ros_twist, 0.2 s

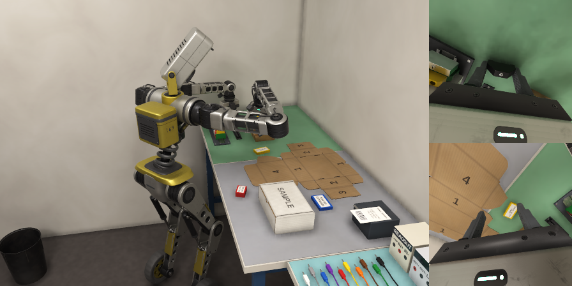R 308 -304 173, 0 0 -100, -21 98 0, 69. L 609 132 21, 0 0 -100, 93 -37 -1, 55. Base. Camera -1045 -1226 896, 67 60 -44, 66 -75 -4

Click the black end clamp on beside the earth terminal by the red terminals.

right_twist: {linear: {x: 0.000, y: 0.000, z: 0.000}, angular: {x: 0.00, y: 0.00, z: 0.00}}
right_gripper: {position: 0.069}
left_twist: {linear: {x: -0.026, y: -0.018, z: 0.205}, angular: {x: 0.00, y: 0.00, z: 0.00}}
left_gripper: {position: 0.045}
cmd_vel: {linear: {x: 0.000, y: 0.000}, angular: {z: 0.00}}
